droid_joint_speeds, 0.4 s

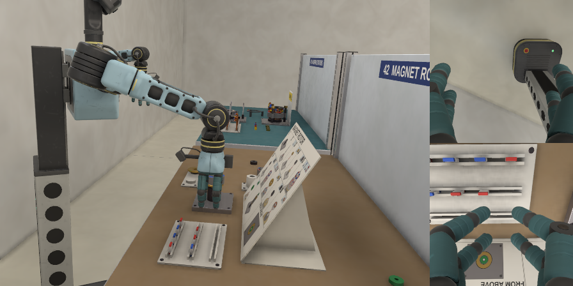R joints 68 118 -90 103 97 -69 -75, 240 -596 947, 0 1 -100, 51 86 1, 23, tips 19 -20 131, 19 20 131, -19 20 131, -19 -20 131. L joints 93 99 -79 136 -80 100 -52, 309 350 1076, 0 0 -100, 0 -100 0, 112, tips 19 66 131, 19 -66 131, -19 -66 131, -19 66 131. Torso joints 745. Base. Camera -156 -1408 1314, 43 87 -23, 90 -43 5

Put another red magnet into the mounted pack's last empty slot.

[-0.04, -0.10, -0.26, -0.18, 0.03, 0.28, -0.12, 0.79, 0.000, 0.000, 0.000, 0.000, 0.000, 0.000, 0.000, 0.000, 0.000, 0.000, 0.000, 0.000, 0.00, 0.00, 0.00, 0.00, 0.00, 0.00, 0.00, 0.00, 0.000, 0.000, 0.000, 0.000, 0.000, 0.000, 0.000, 0.000, 0.000, 0.000, 0.000, 0.000, 0.000, 0.000, 0.000, 0.000]
